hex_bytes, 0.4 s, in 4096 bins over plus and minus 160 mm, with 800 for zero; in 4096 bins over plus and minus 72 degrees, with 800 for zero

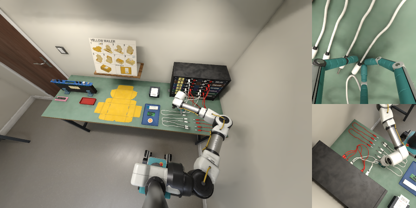R 277 1028 510, 25 97 0, 9 -2 100, 13, tips 0 -22 199, 6 4 199, -7 5 200. Base. Camera 1861, 0 86 51, 100 0 0

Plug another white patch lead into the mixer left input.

8067F77FC800800800FFF80085C80079B7DF7F883E7D97FF800800800
